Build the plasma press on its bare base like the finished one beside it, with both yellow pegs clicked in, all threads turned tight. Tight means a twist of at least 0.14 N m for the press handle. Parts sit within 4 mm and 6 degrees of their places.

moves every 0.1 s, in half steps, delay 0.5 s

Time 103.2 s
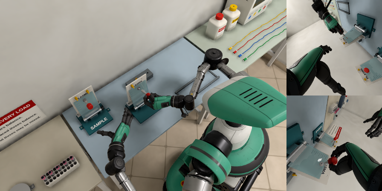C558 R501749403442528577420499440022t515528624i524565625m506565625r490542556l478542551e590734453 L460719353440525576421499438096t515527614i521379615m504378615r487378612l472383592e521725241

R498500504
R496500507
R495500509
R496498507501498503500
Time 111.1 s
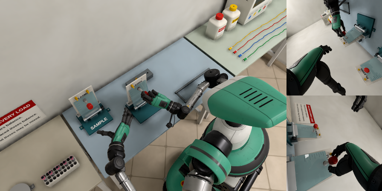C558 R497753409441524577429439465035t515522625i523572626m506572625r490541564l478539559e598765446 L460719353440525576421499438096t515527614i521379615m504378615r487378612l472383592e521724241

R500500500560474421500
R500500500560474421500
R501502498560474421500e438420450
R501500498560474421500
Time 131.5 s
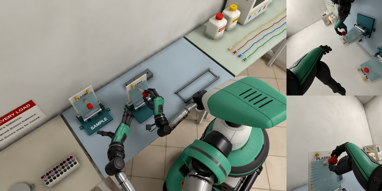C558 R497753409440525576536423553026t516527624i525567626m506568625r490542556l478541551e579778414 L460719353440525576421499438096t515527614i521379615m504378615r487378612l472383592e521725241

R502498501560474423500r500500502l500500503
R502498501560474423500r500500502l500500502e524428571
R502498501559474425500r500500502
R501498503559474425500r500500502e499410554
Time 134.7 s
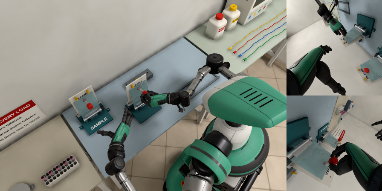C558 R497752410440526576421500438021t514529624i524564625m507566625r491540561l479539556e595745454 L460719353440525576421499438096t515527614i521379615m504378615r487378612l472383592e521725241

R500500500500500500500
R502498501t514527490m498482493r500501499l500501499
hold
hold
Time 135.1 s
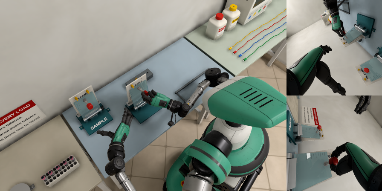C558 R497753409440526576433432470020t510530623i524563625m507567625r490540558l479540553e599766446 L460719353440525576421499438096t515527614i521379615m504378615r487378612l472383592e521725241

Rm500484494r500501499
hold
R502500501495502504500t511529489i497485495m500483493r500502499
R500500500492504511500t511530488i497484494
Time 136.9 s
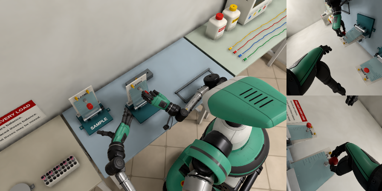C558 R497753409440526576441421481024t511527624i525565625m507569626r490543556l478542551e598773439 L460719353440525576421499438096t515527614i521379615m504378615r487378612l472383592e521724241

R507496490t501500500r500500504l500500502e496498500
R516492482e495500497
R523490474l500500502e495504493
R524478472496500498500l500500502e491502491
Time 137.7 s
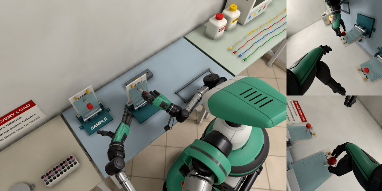C558 R498752407440526576442421481035t515522625i523572625m506572625r490540565l479539557e597773439 L460719353440525576421499438096t515527614i521379615m504378615r487378612l472383592e521724241

R483416559481490476500e478452520
R476426568481490476500
R470438579481492476500
R467450584481490476500
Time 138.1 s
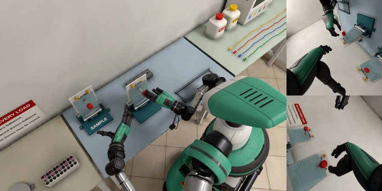C558 R502741405441536572436425485035t515522625i523572625m506572625r490540566l478539559e594770440 L460719353440525576421499438096t515527614i521379615m504378615r487378612l472383592e521725241

R464470590480490478500
R463492593480492478500
R462520591481492476500
R464544583481490476500
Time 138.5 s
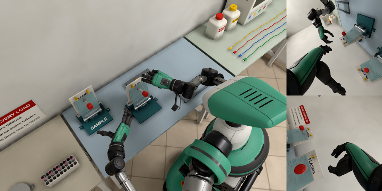C558 R499724417445556562424436491035t515522625i523572625m506572625r490540566l478539559e589760444 L460719353440525576421499438096t515527614i521379615m504378615r487378612l472383592e521725241

R469566572482492479500
R475578561482492479500
R479586550483492477500
R481590540483492477500
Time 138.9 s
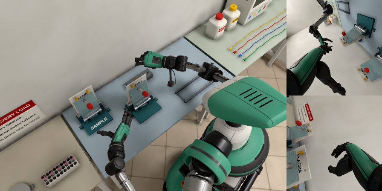C558 R491717436453574549414449494035t515522625i523572625m506572625r490540566l478539559e587752447 L460719353440525576421499438096t515527614i521379615m504378615r487378612l472383592e521725241

R485594533481492476500
R488596528481492476500
R488598523483492477500
R490598520482492479500
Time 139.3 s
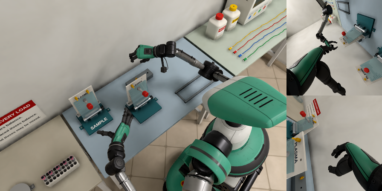C558 R485730451464587534407464494035t515522625i523572625m506572625r490540566l478539559e588751447 L460719353440525576421499438096t515527614i521379615m504378615r487378612l472383592e521725241

R493594514482492479500
R494586511485494481500
R496568507490496486500
R497546505492496489500
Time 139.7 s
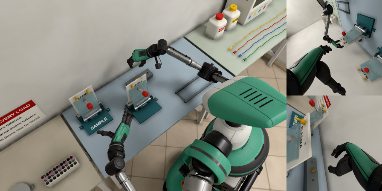C558 R482751458479596519402480492035t515522625i523572625m506572625r490540566l478539559e586753446 L460719353440525576421499438096t515527614i521379615m504378615r487378612l472383592e521725241

R500522504
R500506500
R501500498500500500500
hold
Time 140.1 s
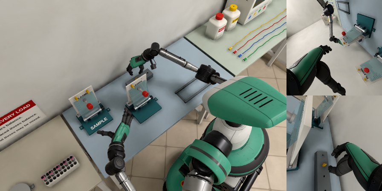C558 R480772461494600505401495488035t515522625i523572625m506572625r490540566l478539559e582754442 L460719353440525576421499438096t515527614i521379615m504378615r487378612l472383592e521725241

R500502500t500504500i500497500m500496500
R503522499t500505500i500495500m500495500
R504540497t500505500i500495500m500495500
R503534499t500505500i500495500m500495500
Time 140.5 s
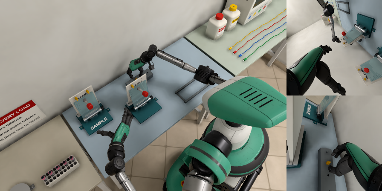C558 R480778462499600501401499486035t515522625i523572625m506572625r490540566l478539559e580753441 L460719353440525576421499438096t515527614i521379615m504378615r487378612l472383592e521725241

R500520500t500505500i500495500m500495500
Rt500505500i500495500m500495500
Rt500504500i500495500m500495500
Rt500505500i500495500m500494500
Rt500505500i500495500m500494500
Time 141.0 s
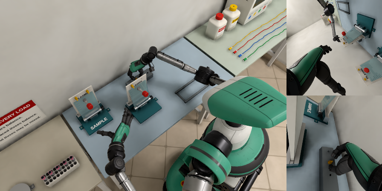C558 R481783461499600501401499486026t515526625i523568625m506567625r490540566l478539559e581755440 L460719353440525576421499438096t515527614i521379615m504378615r487378612l472383592e521725241

Rt500505500i500495500m500494500
Rt500500499i500494500m500499500
Rt500500499i500494500m500500499
Rt500507498i500498499m499495498
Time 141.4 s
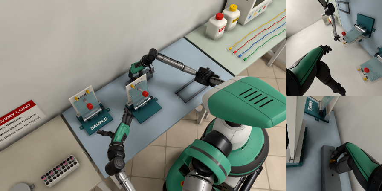C558 R481786461499600501401499486014t515532625i524561625m506561626r490540566l478539559e581756440 L460719353440525576421499438096t515527614i521379615m504378615r487378612l472383592e521725241

Rt501516496i499496498m499491497r500500498l501500499
R502498501t502519494i498495497m499490496r500500497l501500497
R502490501t501517494
R500480500m500490495r500500497l500500497
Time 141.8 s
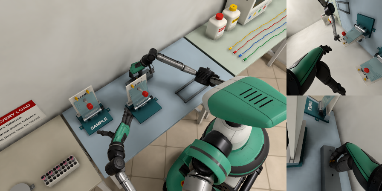C558 R481785461499600501401499486007t515534625i524555626m507558627r490540566l478539559e581756440 L460719353440525576421499438096t515527614i521379615m504378615r487378612l472383592e521725241

R502462496504502505500t500515495m500489495r500500497
R505444491508502511500l500501498
R509428487516504517500r499500497l501501498
R513416480522504523500e536510521
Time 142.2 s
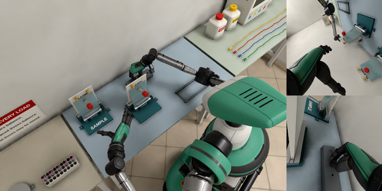C558 R481785461499600501401499486003t516537624i524553625m506557626r490540564l479539558e582756440 L460719353440525576421499438096t515527614i521379615m504378615r487378612l472383592e521725241

R514412473524504524500t501512495i499496498m499493496r500501497l500501498
R516414470524504524500t501512495i499495498
R519418467524504524500t501511495i499494497m500496498r500501498l500501498
R520418465525504526500t502511495i499493497r499501498l500501499
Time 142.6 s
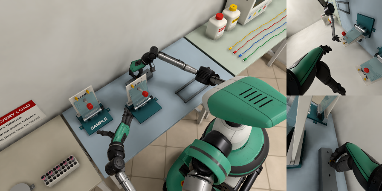C558 R481778461495600504401496487003t516537624i523553625m506557626r491540561l479540555e583756442 L460719353440525576421499438096t515527614i521379615m504378615r487378612l472383592e521725241

R519424465524504524500
R512454477513502514500t501511495r500501499
Rr500502499
hold
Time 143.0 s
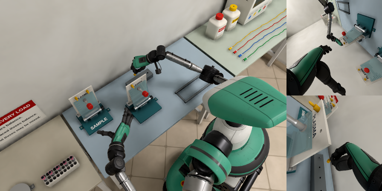C558 R483759456478595522403481488000t516548621i523552624m505548622r490541558l479541552e590758445 L460719353440525576421499438096t515527614i521379615m504378615r487378612l472383592e521724241

R500500500500500500500t501509496i497493497l500500499
Rt499500500i499497499m500501501r500501498l500501498
Rt499493502i500500501m500504503r500501499l500500499
Rr500499502l501499502
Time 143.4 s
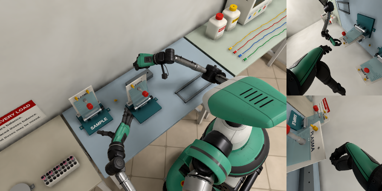C558 R487744450465586537406467487000t516548621i524553625m506548622r490542556l478542551e594759447 L460719353440525576421499438096t515527614i521379615m504378615r487378612l472383592e521724241

Rm499504502r500498504l501498503
Rm499503501r500498504l501498503
Ri500499499m500501500l500499502
Rt500508497i499496498m500496498r500500502l500500502
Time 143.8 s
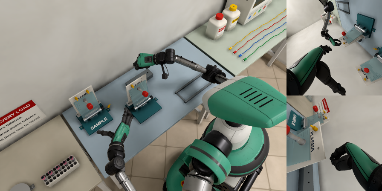C558 R487744450464586537407467487000t516548621i524554625m506548623r490544555l478543550e594759447 L460719353440525576421499438096t515527614i521379615m504378615r487378612l472383592e521724241

Rt500507498i499499499m500495497r500500501
Rt499493502i500512503m499492491r500500501
Rt499470505i498532504m499487475r500500502l501499501
Rt498458503i496541501m501492461l501499502
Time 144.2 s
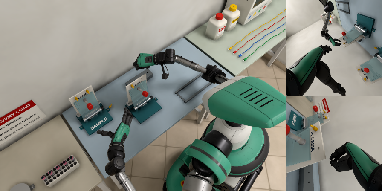C558 R487744450464586537407467487000t516542623i524553626m505552625r490542558l479541553e594759447 L460719353440525576421499438096t515527614i521379615m504378615r487378612l472383592e521724241

Rt500458499i493536496m501500463r500501503l500499504
Rt501472497i493523495m501504479r500500502l500499504
Rt501484497m501502493r500500502l500500502
Rm500501497l500500501
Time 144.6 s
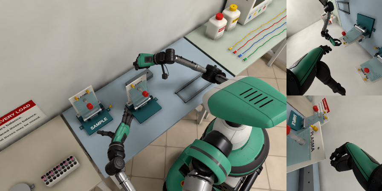C558 R487744450464586537407467487000t515539624i524560627m504546619r490542560l478541555e594759447 L460719353440525576421499438096t515527614i521379615m504378615r487378612l472383592e521724241

Rm500501498r500499501
Rr500499501 Lm500501500
Rr500499501 Lt500497502i498504503m500517504r500507503l500500499
Rr500499501 Lt500492506i496509507m500551497r500536505l501517511
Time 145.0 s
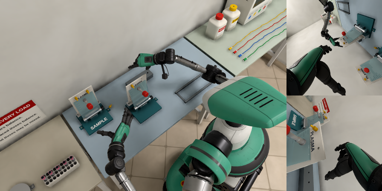C558 R487744450464586537407467487065t515493624i516604624m506542577r490542563l478539559e594759447 L460719353440525576421499438096t515527614i521379615m504378615r487378612l472383592e521724241

Lt499488508i495513508m501566476r502573483l504554510
Rr500500501 Lt500488507i496512506m503554457r503568458l506571483
Lt501492504m500526466r500538453l505554454
Lm501508483r501510475l502521461
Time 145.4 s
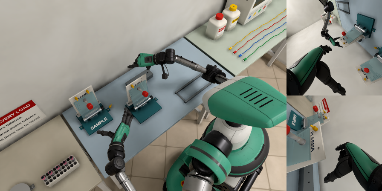C558 R487744450464586537407467487071t515488623i515605624m506543575r490541565l478539559e594759447 L460719353440525576421499438096t515527614i521379615m504379615r487378612l472383592e521724241

Lm501502494r501502490l500502481
Lr500500495l500499494
R505500503498500499500t500509502i500492502 L501500503501498498500t500492501i500504501
R522504509491504500500t500514502i500486502 L502504510501492494500t500486502i500509502l501500498
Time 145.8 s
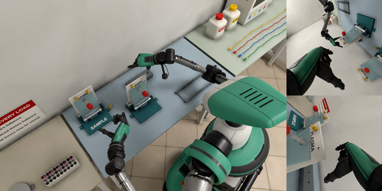C558 R487744450464586537407467487071t515488623i515605624m506543575r490540566l478539559e594759447 L460719353440525576421499438077t514515622i516393623m505453585r488456585l478453592e521724241

R545510517482508500500t500515501i500485501 L501506521499484488500t500485501i500511501
R564516524474510498500t500511500i500489500 L499508531499478481500t500488500i500513500
R575520530469512495500t500509499i500490499 L500512538500474478500t499490500i500512500
R581522531469512495500t500511500i500489500 L498512539500472478500t499488500i500512500
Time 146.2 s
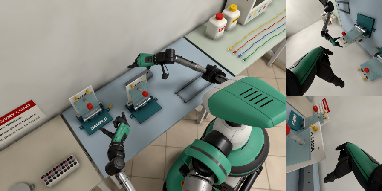C558 R487744450465586537406467487071t515488623i515605624m506543575r490540566l478539559e594759447 L460719353440525576421499438071t516512623i515394624m506456574r490460567l478461561e521724241

R581520531468512497500t500512500i500488500 L496512538500472478500t500487500i500513500
R581520531468512497500t500511500i500488500 L496514538500472478500t500489500i500512500
R583522532467512494500t500509500i499493500 L495514540500472478500t500491500i500512500
R583522532467512494500t500508500i500495500 L495514540500472478500t500501500i500502500
